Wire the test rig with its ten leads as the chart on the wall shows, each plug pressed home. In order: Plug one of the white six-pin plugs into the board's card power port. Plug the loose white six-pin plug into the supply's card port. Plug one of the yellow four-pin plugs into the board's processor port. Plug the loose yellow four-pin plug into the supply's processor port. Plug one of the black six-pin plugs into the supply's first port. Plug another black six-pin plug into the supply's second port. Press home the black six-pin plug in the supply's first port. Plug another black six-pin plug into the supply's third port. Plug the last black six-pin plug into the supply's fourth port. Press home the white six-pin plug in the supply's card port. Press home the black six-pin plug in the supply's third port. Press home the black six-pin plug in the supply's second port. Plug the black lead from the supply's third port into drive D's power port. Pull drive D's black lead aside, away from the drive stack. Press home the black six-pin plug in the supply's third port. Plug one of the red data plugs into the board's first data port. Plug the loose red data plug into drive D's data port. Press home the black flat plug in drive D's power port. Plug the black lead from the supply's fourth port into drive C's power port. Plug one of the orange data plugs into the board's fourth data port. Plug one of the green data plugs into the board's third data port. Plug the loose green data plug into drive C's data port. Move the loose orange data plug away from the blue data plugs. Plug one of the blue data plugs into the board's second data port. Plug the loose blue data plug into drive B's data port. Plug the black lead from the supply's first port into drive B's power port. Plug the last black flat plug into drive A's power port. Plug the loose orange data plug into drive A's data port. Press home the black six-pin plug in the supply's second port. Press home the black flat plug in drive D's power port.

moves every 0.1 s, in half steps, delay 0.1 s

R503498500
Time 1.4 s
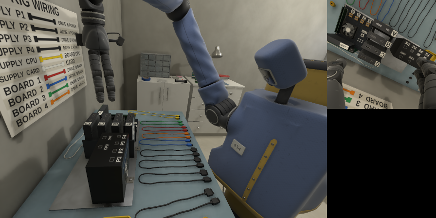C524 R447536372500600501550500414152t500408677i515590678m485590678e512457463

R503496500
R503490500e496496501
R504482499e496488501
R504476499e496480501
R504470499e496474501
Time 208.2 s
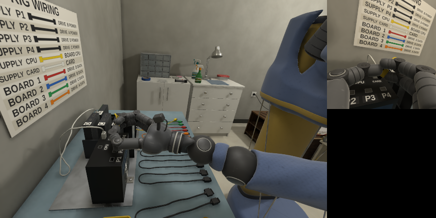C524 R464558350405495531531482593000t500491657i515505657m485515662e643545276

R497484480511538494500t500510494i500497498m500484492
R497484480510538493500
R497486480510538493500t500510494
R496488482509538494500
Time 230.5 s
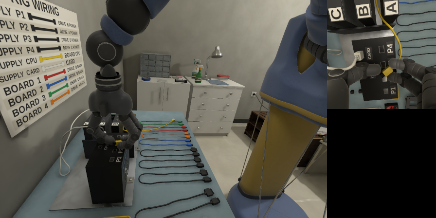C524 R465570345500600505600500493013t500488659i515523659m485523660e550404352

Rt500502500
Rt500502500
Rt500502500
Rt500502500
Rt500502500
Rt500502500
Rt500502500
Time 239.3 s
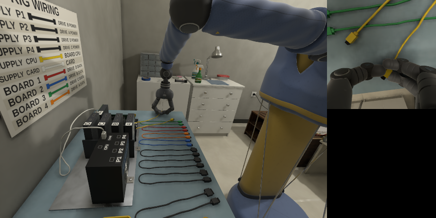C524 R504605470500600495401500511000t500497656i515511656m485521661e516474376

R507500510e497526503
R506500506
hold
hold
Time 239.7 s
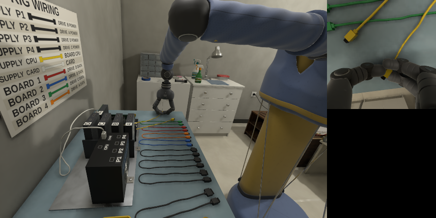C524 R505605472500600495401500511000t500497656i515511656m485521661e516480377

hold
hold
hold
R501498499
hold
R501498499
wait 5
R503498500
R503500500
hold
hold
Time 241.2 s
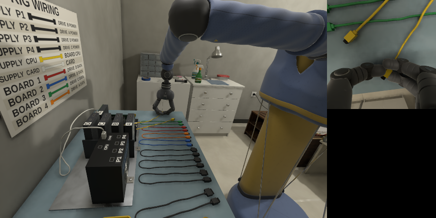C524 R505606471500600495401500511000t500497656i515511656m485521661e516480376

Rt500504497i500499499m500493497
Rt500500501i500499500m500499500
Rt500498500i500502500m500501500
Rt500497500i500503500m500503500
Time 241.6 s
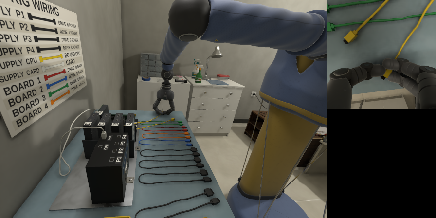C524 R505606471500600495401500511000t500496657i515511656m485522661e516480376

R500500500t500497499i500505500m500504500
Rt500488501i500510502m500508500
Rt500477502i500518503m500513500
Rt500481502i500517503m500514500
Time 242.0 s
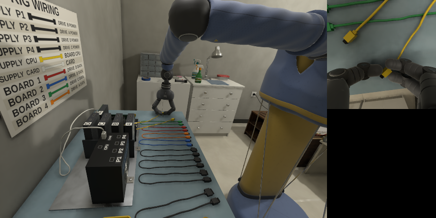C524 R505606471500600495401500511013t500487657i515519657m485526660e516480376

Rt500490501i500506502m500511500
Ri500500502m500507501
hold
Ri500498501m500502501
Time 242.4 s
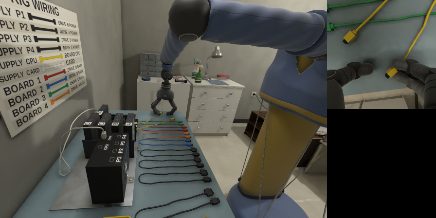C524 R505606471500600495401500511038t500472658i515529660m485538659e516480376

Rm500501501
Rm500500501
R503496500i500498500m500499501
R503490500m500498501
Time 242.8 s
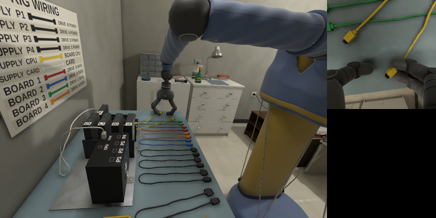C524 R505606471499600495401500511037t500473658i515527660m485538660e516480376

R503484500500504500500
R500482500500508500500i500499500m500495500
R497486500500514500500m500493500
R494492500500524500500m500492500
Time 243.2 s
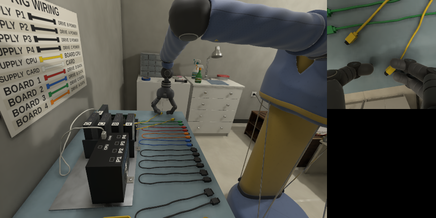C524 R504603471499600495401500515035t500473658i515526660m485534660e516480375

R493496498499530501500m500493500
R492498500499532501500
R492498500500534500500
R492498500500534500500
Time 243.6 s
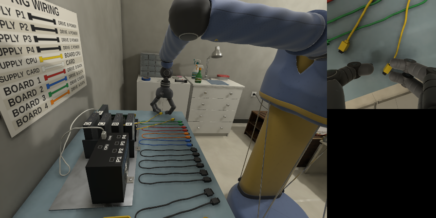C524 R502603471498600495407500537031t500473658i515525660m485526660e516479376

R492498497500532500500
R493498498500532500500
R493498498500526500500
R497498500
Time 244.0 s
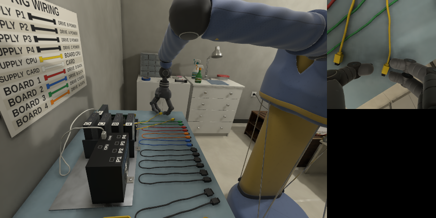C524 R500603471497600495419500558030t500473658i515525660m485526660e516479375

hold
hold
R496498504501512501500t500503500i500497500m500496500
R490498507501524501500
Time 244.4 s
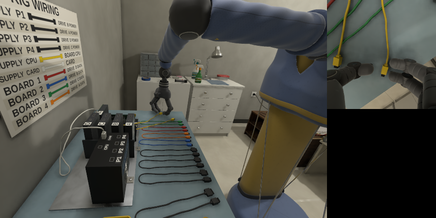C524 R500603471497600496421500561030t500473658i515525660m485526660e516479375

R490504504500522500500t500499500i500499500m500499500
R494512503500514500500t500502499i500497499m500497499
R499516504t500502500i500499500m500499500
R500512503500502500500t500503499i500497499m500497499
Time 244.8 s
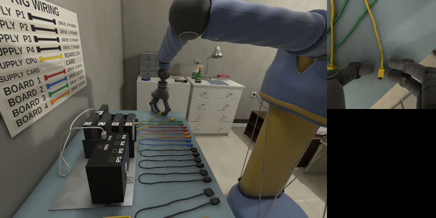C524 R497605472496600496430500572025t500475658i515522660m485522660e516479376

R503506500t500501500i500500501m500501500
Ri500501500
Rt500500501m500502502
hold
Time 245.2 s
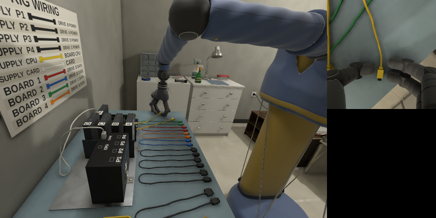C524 R497606472496600497431500572022t500477658i515522660m485521658e516479377

R501500499t500499501
R501498499m500502503
R501494499t500499501
Rt500499501
R501498499m500502502
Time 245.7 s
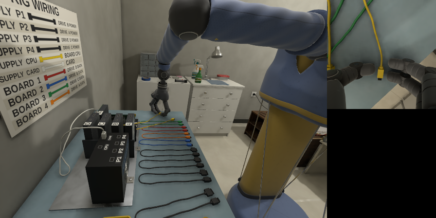C524 R497606472496600497431500572023t500476659i515522660m485522660e516479376

R503502500m500502502
R503504500
hold
Rt500500499
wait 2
Rt500505500i500495500m500496501
Rm500495500
Ri500495500
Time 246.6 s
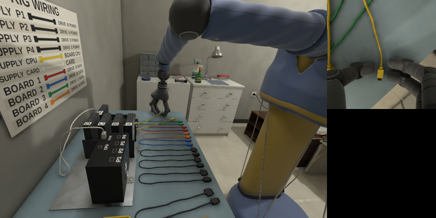C524 R497606472496600497431500572019t500479658i515520660m485520660e516479376

Rt500503500i500495500m500496500
Rt500503500i500495500m500496501
Ri500495500
Rt500503500i500495500m500496501
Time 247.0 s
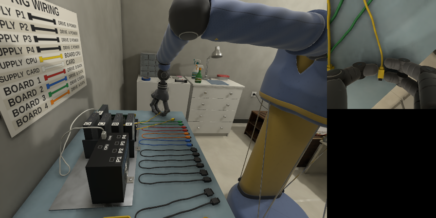C524 R497606472496600497431500572009t500483658i515514660m485515659e516479376

Rt500504500i500495500m500496501
Rt500499500i500495500m500501501
Ri500495500
Ri500494499
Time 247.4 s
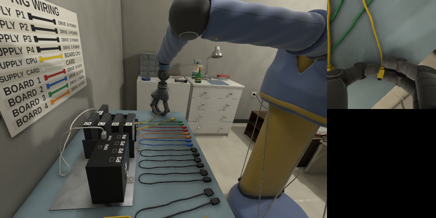C524 R497606472496600497431500572006t500483658i515510661m485514659e516479376

Ri500494499
R501502499t500503499i500498498m500499500
Rt500508497i500495497m500495499
Rt500512494i500492494m500492496
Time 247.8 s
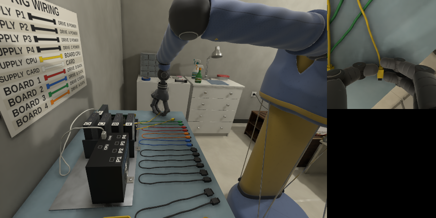C524 R497606472496600497431500572005t500483658i515507660m485514659e516479377

Rt500513494i500490494m500490496
Rt500511494i500490494
hold
Rt500510494m500489496
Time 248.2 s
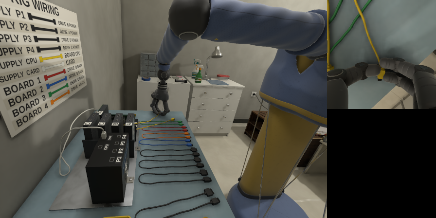C524 R497606472496600497431500572000t500487657i515505659m485514659e516479377

hold
hold
R503496497
R503488497
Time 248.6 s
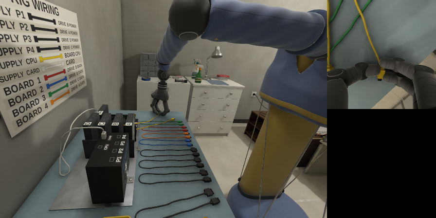C524 R497606472496600497431500572000t500487657i515505659m485513659e516479376

R500478497
R497470497
R496464496
R496462493
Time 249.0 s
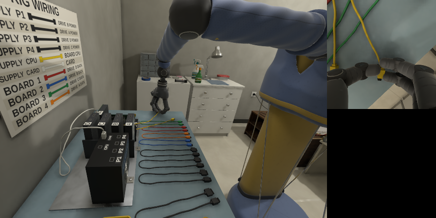C524 R497602471496600497431500572000t500487657i515505659m485513660e516478375

R499474496
hold
hold
hold
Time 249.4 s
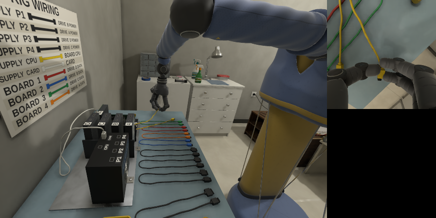C524 R496598471496600497431500572000t500487657i515505659m485513660e516478373

hold
hold
hold
R503490497500502500500
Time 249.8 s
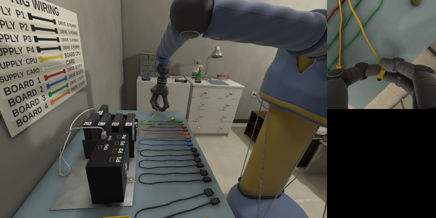C524 R496598470496600496431500572000t500487657i515505659m485513660e516478373

R504454487500512500500
R507416476500520500500t500511494i500490495
R509408472500522500500
R509420475500520500500
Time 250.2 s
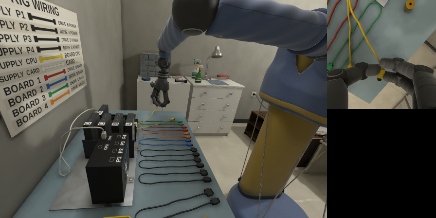C524 R497586467495600497438499579000t500487657i515504659m485513660e518476368

R507428479497520500500t500512493m500488494e509476472
R507428479497520500500e510456479
R507426476497520500500e513442479
R506422469499524499500i500490494e519434471
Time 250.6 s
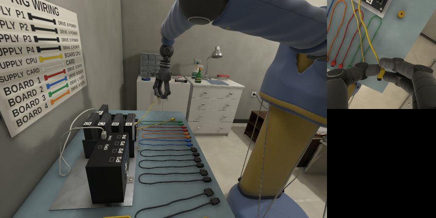C524 R498571461494600498451499587000t500487658i515504660m485513660e520470360

R505416456499530499500e526432461
R505418445499536501500e535426450
R504430438500538503500e546410444
R501442435500536503500e554396450
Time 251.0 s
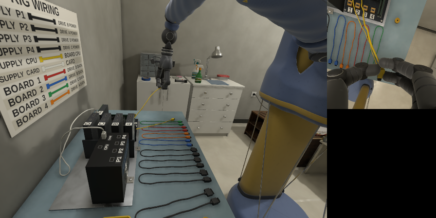C524 R499554451493600498473500596000t500487658i515504660m485513660e526455351

R499450434497536503500e560390455
R497454433499538504500e567388460
R497458433500538503500e567408457
R498458432500538503500e563442444
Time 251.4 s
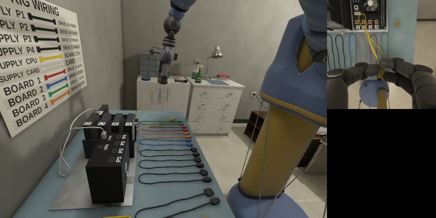C524 R498544436489599499501501600000t500487658i515504660m485513660e540431340

R497460431501538504500e559468437
R495460429501536504500e559476437
R497460431501536504500e559480440
R498460432501536504500e560482444
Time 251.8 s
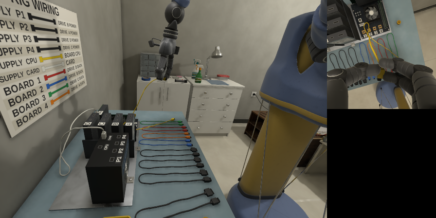C524 R497536421487599504529501596000t500487658i515504660m485513660e554420327

R497462431501536504500
R494468431503536506500
R492474429506536509500
R488480428507536510500
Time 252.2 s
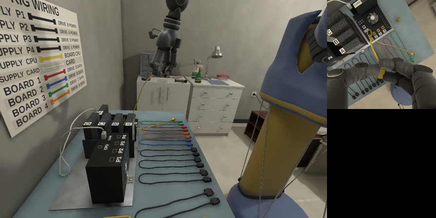C524 R496529406484598510554500584000t500487658i515504660m485513660e569416314

R485488425508534511500
R483494425513534513500
R481500426514532514500
R481506426517530514500
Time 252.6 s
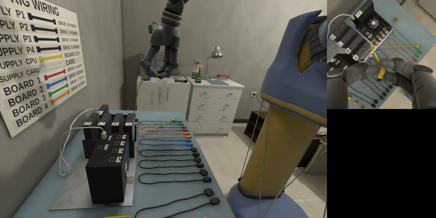C524 R492527389480595522574500567000t500487658i515504660m485512660e585421298

R478510426518530513500
R478512426518530513500
R477510428520530514500e543558455
R475510426521528513500
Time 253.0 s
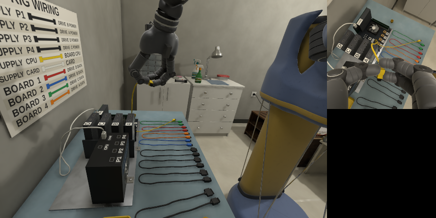C524 R486530373478589540587500548000t500487658i515504660m485512660e598433284

R475510426521528510500
R475514429523528509500
R473516432524528507500
R471520436527526505500
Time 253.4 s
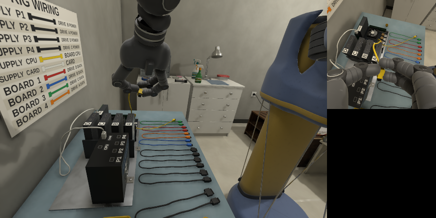C524 R481533358483579559596500528000t500487658i515504660m485512660e604444277

R468524444530522502500t500513493
R467528454531518500500
R465532461534516498500
R465536470534512495500
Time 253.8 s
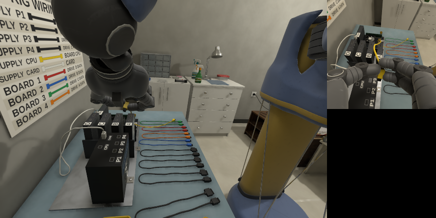C524 R473539346493563577599497512000t500487658i515504660m485512660e598455277

R462540478534508492500i500490494
R463542485535506491500
R463542488535506491500
R463542491535504491500
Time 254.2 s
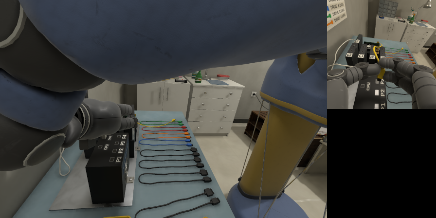C524 R465548341502540592599488503000t500487658i515504660m485512660e583470282

R466544497535504491500
R469546502534502492500
R472544511531500495500
R480536514525500497500
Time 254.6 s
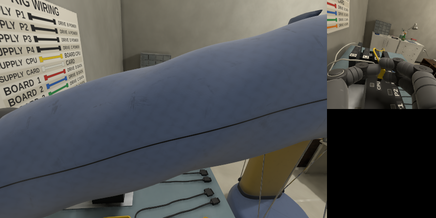C524 R457557340506515599598482497000t500487658i515504660m485512660e569489290

R493518510
hold
hold
Rm500488494
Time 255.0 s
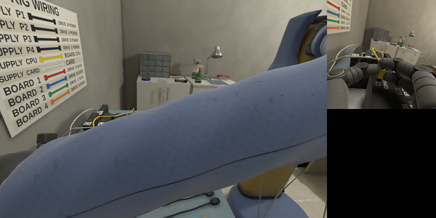C524 R455561342507506600598481495000t500487658i515504660m485512660e565500295

hold
hold
R501498504
hold
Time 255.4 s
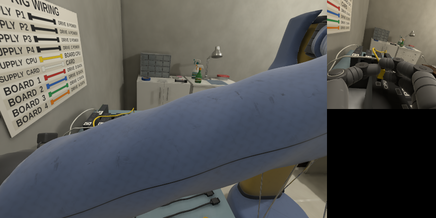C524 R455561342507507600598481495000t500487658i515504660m485513661e564500295

hold
hold
hold
hold
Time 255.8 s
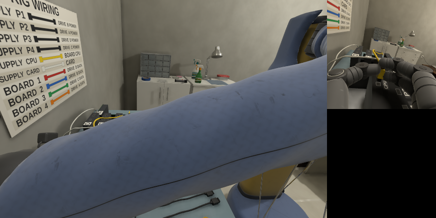C524 R455561342506507600598481495000t500487658i515504660m485513661e565500295

hold
hold
hold
R504506507506500489500
